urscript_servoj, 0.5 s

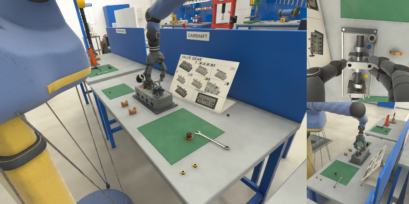R joints 97 41 -121 122 -64 -9 17, 597 -203 172, 0 2 -100, -87 49 1, 51, tips 0 -37 176, 15 35 178, -15 38 178. Torso joints 878. Camera -250 -681 539, 75 46 -47, 48 -87 -10
servoj([1.6964, 0.7223, -2.1068, 2.1302, -1.1178, -0.1500, 0.2900])
rq_move(169)
set_thumb([0.000, -0.037, 0.176])
set_index([0.015, 0.035, 0.178])
set_middle([-0.015, 0.038, 0.178])
set_torso([0.878])

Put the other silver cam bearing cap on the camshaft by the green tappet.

servoj([1.6681, 0.7093, -2.1328, 2.1063, -1.0828, -0.1802, 0.2728])
rq_move(194)
set_thumb([0.000, -0.022, 0.173])
set_index([0.015, 0.024, 0.175])
set_middle([-0.015, 0.024, 0.176])
